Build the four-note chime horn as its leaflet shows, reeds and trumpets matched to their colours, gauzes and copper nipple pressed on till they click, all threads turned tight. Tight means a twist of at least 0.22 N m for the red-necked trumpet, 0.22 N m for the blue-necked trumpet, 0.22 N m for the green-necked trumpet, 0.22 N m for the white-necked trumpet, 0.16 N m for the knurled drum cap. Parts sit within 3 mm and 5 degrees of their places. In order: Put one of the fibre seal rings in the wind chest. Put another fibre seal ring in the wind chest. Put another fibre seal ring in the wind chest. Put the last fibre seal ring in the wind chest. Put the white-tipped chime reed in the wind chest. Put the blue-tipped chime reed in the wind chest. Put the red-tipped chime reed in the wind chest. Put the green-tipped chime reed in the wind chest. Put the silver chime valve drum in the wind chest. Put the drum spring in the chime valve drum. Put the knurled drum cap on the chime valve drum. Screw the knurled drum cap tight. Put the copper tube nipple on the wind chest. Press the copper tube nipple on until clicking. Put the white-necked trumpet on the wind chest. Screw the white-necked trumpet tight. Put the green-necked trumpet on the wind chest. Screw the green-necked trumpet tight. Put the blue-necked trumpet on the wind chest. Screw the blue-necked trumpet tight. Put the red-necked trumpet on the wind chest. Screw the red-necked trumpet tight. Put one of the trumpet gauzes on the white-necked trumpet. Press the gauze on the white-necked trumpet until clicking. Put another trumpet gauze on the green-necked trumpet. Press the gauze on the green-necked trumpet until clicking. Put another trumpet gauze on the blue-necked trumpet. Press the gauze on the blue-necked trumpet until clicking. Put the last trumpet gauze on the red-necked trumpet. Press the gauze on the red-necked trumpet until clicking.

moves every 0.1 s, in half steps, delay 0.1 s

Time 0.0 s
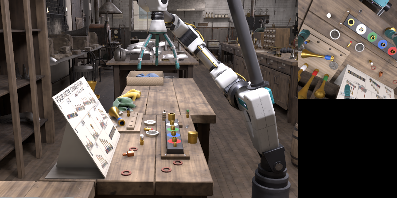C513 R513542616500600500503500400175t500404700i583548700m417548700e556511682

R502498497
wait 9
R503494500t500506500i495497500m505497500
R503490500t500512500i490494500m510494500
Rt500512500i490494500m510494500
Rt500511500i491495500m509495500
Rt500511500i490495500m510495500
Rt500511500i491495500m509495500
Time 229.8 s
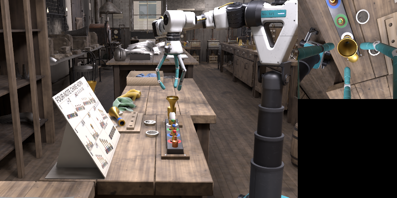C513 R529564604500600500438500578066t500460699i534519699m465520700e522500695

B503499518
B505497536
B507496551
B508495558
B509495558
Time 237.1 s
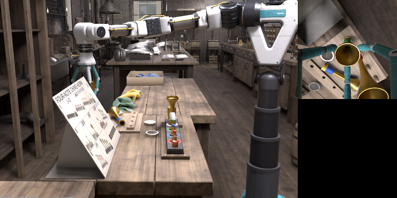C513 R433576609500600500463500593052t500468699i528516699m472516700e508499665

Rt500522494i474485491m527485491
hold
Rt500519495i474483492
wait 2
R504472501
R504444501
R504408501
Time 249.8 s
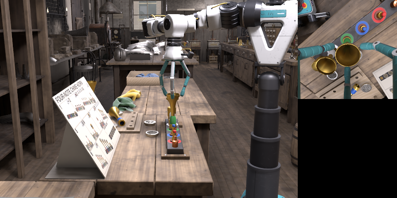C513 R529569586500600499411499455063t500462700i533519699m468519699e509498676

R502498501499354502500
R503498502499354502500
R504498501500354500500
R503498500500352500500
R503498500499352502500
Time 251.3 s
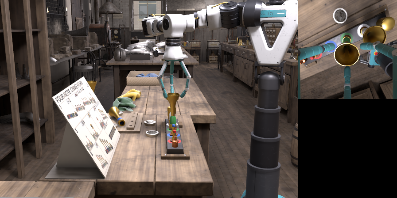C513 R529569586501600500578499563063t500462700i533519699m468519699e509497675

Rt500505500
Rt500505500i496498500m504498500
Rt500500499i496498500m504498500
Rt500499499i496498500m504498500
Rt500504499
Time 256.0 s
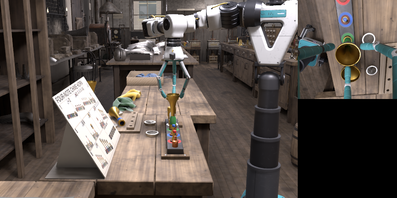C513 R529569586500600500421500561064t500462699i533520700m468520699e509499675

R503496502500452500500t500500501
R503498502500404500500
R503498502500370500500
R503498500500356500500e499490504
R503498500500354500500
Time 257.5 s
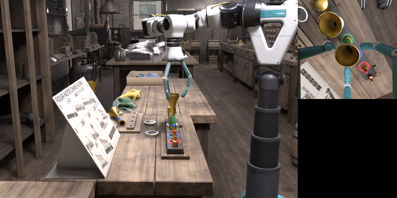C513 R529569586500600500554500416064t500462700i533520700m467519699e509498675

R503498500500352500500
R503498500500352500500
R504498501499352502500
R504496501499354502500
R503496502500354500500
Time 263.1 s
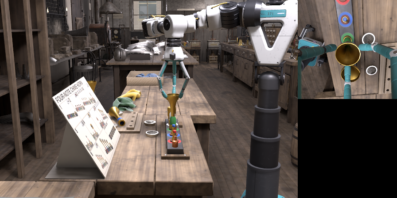C513 R529569586500600500421500561055t500466699i530518700m472517699e509499675

Rt500496500
hold
hold
R503498500500474500500
R503498500500426500500
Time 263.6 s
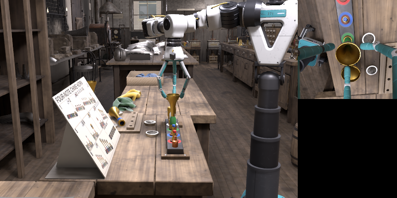C513 R529569586500600500421500561064t500462699i533520700m467519699e509499675

R504498501500384500500
R503498502500362500500
R503498502500354500500
R502498501500352500500
R503496500500352500500e500492507
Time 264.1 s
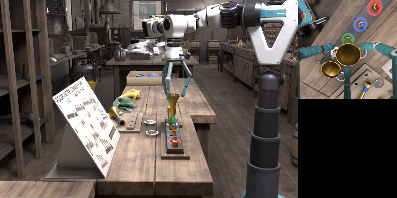C513 R529569586500600500403500475064t500462699i533520700m467519699e509499675

R503496500500354500500
R504496501500354500500
R504498501500354500500
R504498501500352500500
R503498500500352500500
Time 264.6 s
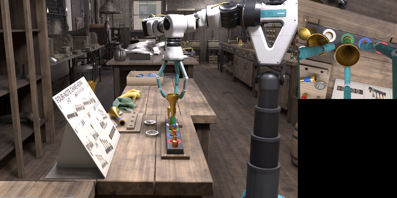C513 R529569586500600500480500402064t500462699i533520700m467519699e509498675

R503498500500352500500e499490504
R502498501500354500500
R502496501500354500500
R503498502500354500500
R504496501499354502500
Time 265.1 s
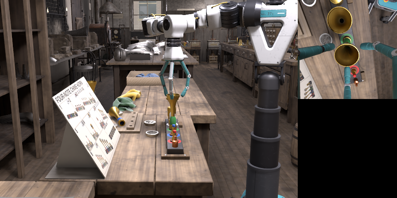C513 R529569586501600500579500439064t500462699i533520700m467519699e509497675

R504498501499352502500
R503496500499352502500
R503498500500352500500
R503498500500380500500t500504500i495497499m504498500
R504498501500428500500
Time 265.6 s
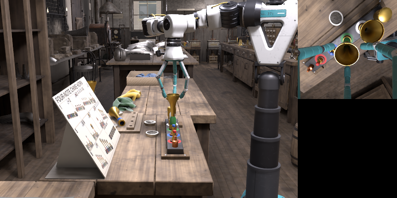C513 R529569586500600500589500545064t500462699i533520700m467519699e509498675

Rt500504500i496497500m504498500
Rt500504500i497497500m504498500
Rt500499500i496497500m504498500
Rt500499500i500499500m504497500
Rt500507499i492495498m508495498
Rt500521495i475486492m524486492
Rt500533490i460477484m539478484
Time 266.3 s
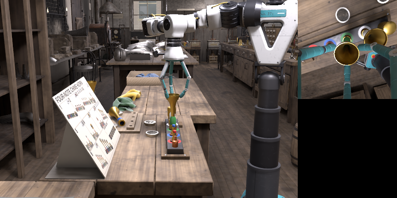C513 R529569586500600500578500562051t500467699i527516699m474515699e509498675

Rt500535488i458475481m542476481
R503496502500524500500t500534489i459474481m542476481e500490507
R503496502500568500500
R503496502500608500500
R503496502500628500500
R503496502502634501500
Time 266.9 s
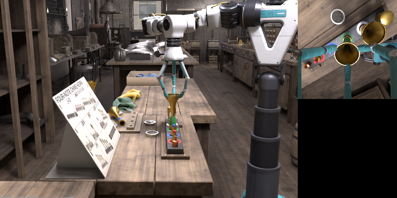C513 R529569585501600500594499534049t500468698i526516699m475515699e509497675

R505496503502636501500
R505496503502636501500
R505496503500636500500
R505496503500636500500e500492507
R507496505500636500500
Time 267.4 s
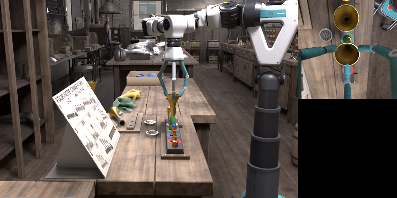C513 R528569585500600500578500437049t500468698i526517699m475515699e509498675

R507496505500636500500
R507496505500636500500
R507496505500636500500
R508496503501636498500t500532490i459472481m542476481
R508496503501634498500
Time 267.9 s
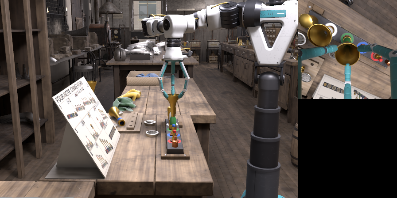C513 R528569585500600500486499401049t500469698i526517699m475516699e509498675

R506496502501634498500
R506496502500636500500
R507496500500636500500
R509496501500636500500e500494507
R507496500501636498500
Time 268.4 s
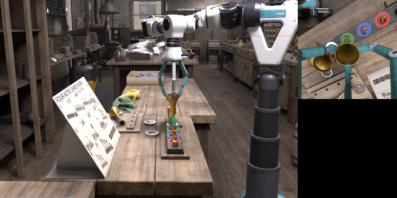C513 R528569586500600500408500461049t500469698i527517699m475516699e509499675

R507496500500624500500
R507496500500600500500
R507496500500574500500
R506496499498554499500i457475481m540474481
R506496499498536499500m538473482
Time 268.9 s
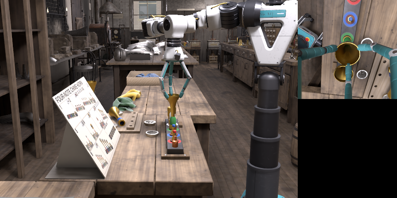C513 R528570586500600500410499544049t500469698i528515699m477517699e509499675

R504496498500520500500
R504496498500508500500i455477481m537471482
hold
hold
R504496498500510500500i455478481m537471482
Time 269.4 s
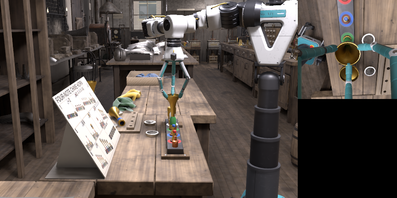C513 R529570586500600500418500557049t500469698i528515699m477517699e509499675

R504496498500518500500
R504496498500524500500
R504496498498522499500
R504496498498516499500i454479481m536470482
hold
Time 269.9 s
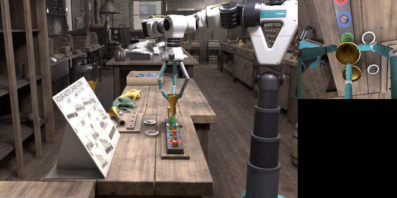C513 R529570586500600500425500566049t500469698i528515699m477517699e509499675

hold
Ri454480481m536469482
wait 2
R504496498500506500500i453481481m535468482
R504496498500510500500
R504496498500514500500
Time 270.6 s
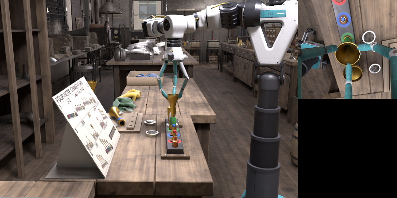C513 R529570586500600500427500568049t500469698i528516699m477517699e509499675

R504496498500514500500
hold
hold
Ri453481481m535467482
hold
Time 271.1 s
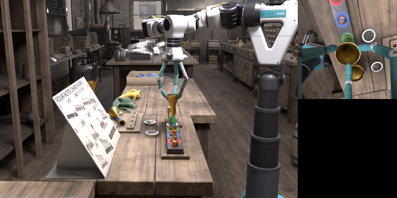C513 R529570586500600501431499573048t500469698i528516699m477517699e509500674

hold
Rt500516496i475490493m519483493
Rt500501500i500499500m500501500
Rt500499500i501500500
Rt500498500i501500500m499500500
Rt500498500i501500500m499499500
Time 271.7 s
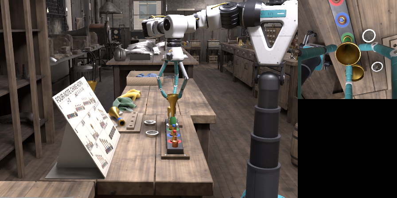C513 R529569586500600501432500573053t500467698i530518699m475519699e509500674

Rt500498500i502501500m498499500
Rt500495500i504502500m492502500
Rt500496501m491502500
Rt500497501m494501500
hold
R503484502t500504500i496498500m503497500
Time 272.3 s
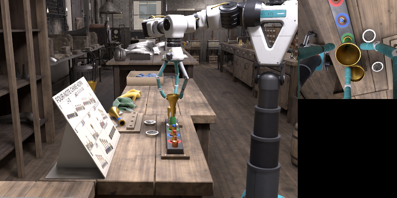C513 R529569585500600500432500574065t500462699i534519699m466521699e509500674

R503462502500498500500
R490446510499476502500t500504500i496498500m504498500
R473444525499438502500t500504500i496498500m504498500
R455458540497404500500m504498500
R445478547498384499500t500507499i490494498m509494498
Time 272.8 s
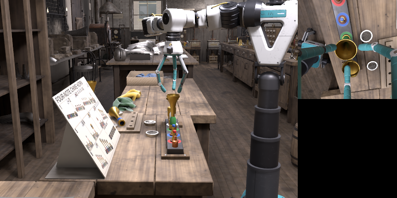C513 R527562587499600500423500563055t500467699i529517699m470518699e509497677

R441496549498378499500t500501500i499499500m501499500
R440510548499374502500t500499501
R440516548499374502500t500497501
R441520549497374500500
R441522549498374499500
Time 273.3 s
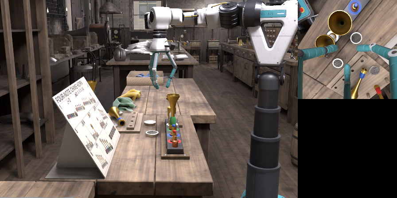C513 R513562597501600498403500477049t500469700i526515699m473515699e512490690

R442526548498374499500
R441528546498374499500
R441530546498374499500
R440532548498374499500
R442534548498374499500
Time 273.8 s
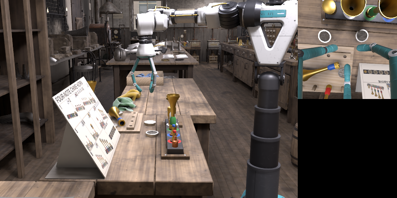C513 R500568608504600499462501407050t500469700i526515699m473516699e515486698

R442538548500374500500
R441538546500374500500
R442542548500374500500
R443542546500374500500
R443546546502374501500
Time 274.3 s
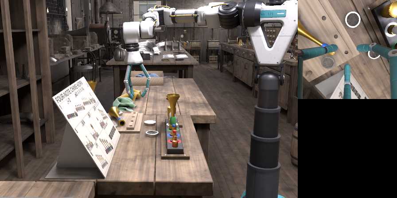C513 R486577618505600503554499416050t500469700i526515699m473516699e516485700

R443548546502374501500
R443554546502374501500
R444562549502374501500
R453564543502392501500
R468562531502422501500
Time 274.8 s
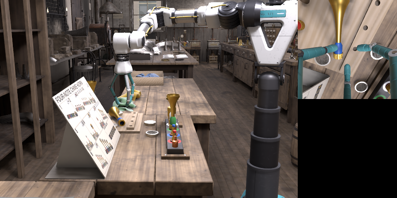C513 R472589628501600506600499496050t500469700i526515699m473516699e516486700

R483546517500456503500
R494526508500480503500
hold
hold
hold
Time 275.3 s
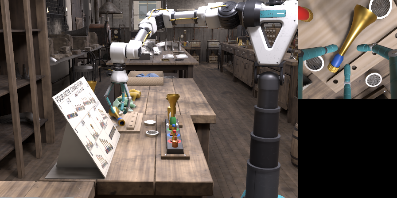C513 R467598633498600507595500532050t500469700i526515699m473516699e516488699

R502512501
R500530503499498502500
R500540503
R502538504
R502524504500500500500
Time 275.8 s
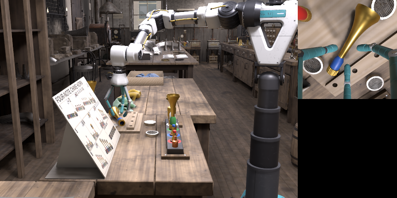C513 R467603633498600507595500533050t500469700i526515699m473516699e515490698

hold
hold
hold
Rt500503500i498499500m502499500
Rt500505500i496498500m504498500
Rt500505500
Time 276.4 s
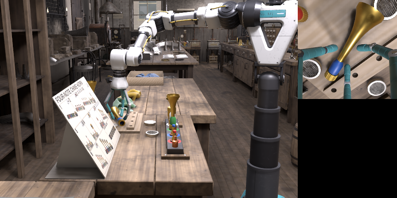C513 R467606633498600507595500533049t500469700i526515699m473515699e515491697

Rt500505500i496498500m504498500
Rt500505500i496498500m503498500
Rt500505500i496498500m503498500
Rt500505500i497498500m503498500
Rt500505500i497498500m503498500
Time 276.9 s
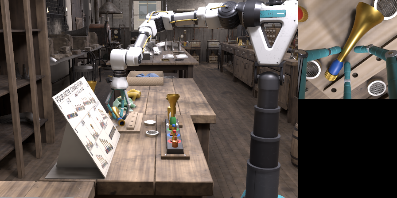C513 R467606633498600507595500533033t500478700i520512699m479512699e515491697

Rt500505500i497498500m503498500
Rt500501500i497498501m503498501
Ri496497500m503498500
Rt500499500i495496500m504498501
Ri495496500m505498500
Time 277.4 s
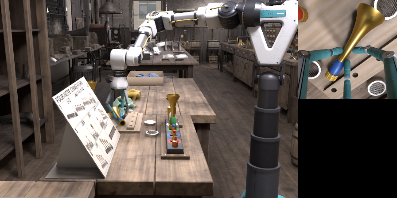C513 R467606633498600507595500533025t500481700i516510700m484509700e515491697

Ri495496500m504498500
Ri494496499m505497499
Ri494496499m505497500
Ri494496499
Rt500502499i495496499m499500500
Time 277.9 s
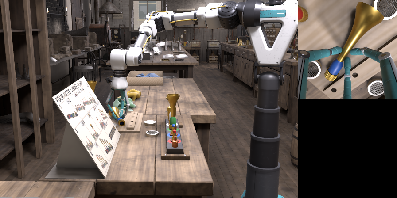C513 R467606633498600507595500533017t500479700i510507700m490506700e515491697

Ri495495499
Ri495495499
Rt500505498i495495497m505496498
Rt500514496i486490493m516491494
Rt500521493i477485488m524486489
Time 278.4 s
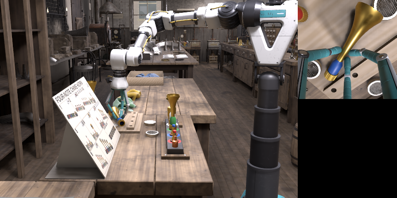C513 R467606633498600507595500533015t500479700i506506700m490506699e515491697

Rt500524492i477483487m522486489
Rm520486490
hold
Ri479482488
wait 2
R504476498
R504454498i480481488m520485490
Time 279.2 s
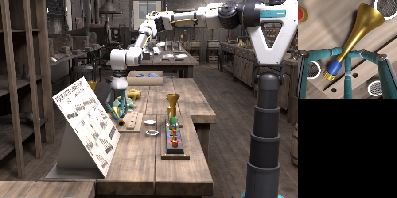C513 R467606633498600507594500533009t500481699i503505699m495504698e515491697

R504424498
R506402499
R504386501
R504380501
R504380501t500522492i481480488m519485490
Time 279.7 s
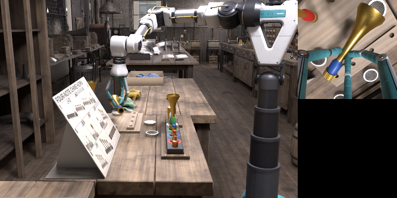C513 R467588633497600507595500533009t500480699i503505699m495504698e517485701

R503380500
R502382501
R503388502
R503406502
R503428502m518484490
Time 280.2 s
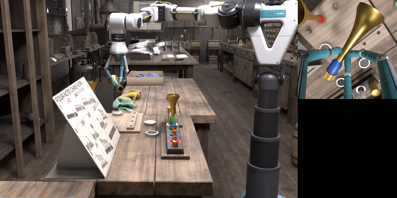C513 R467563633497600507594500533009t500480699i503504699m495504698e519479705

R504456501
R503478500
Rt500523492i482480488
hold
hold
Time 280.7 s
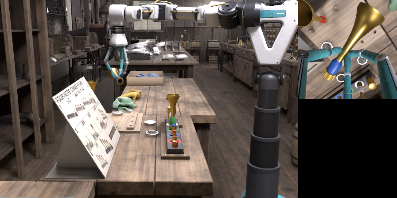C513 R467556633498600507594500533008t500479699i503504699m495503698e519478705

hold
Rm517485491
B500507500
B498518500
Ri483480489m516485491 B497532500
B495543501
B495553501
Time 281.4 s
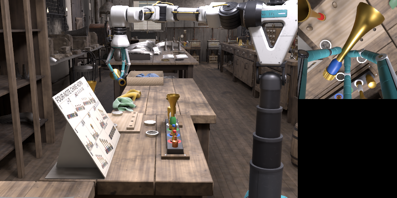C513 R471557631499600507595499533008t500479699i503504699m495503698e526478703

B494560501
B493563500
B493564500
B494562500
B494558501
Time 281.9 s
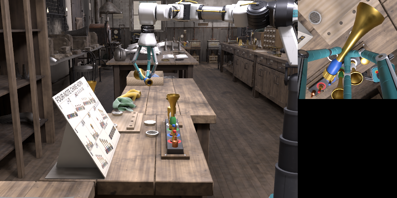C513 R503556617497600507594500533009t500479699i503504699m495503698e555478690

Rt501524492i484479489m515485492 B494551501
B495543500
B497532500
B498519500
hold
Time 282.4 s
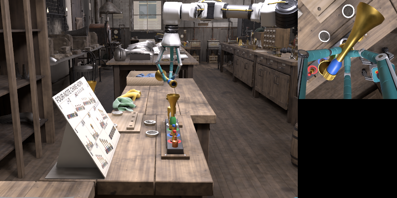C513 R527556607497600507594500533009t500479699i503504699m495503698e578478680

hold
hold
Rt501524491m514485492
hold
hold
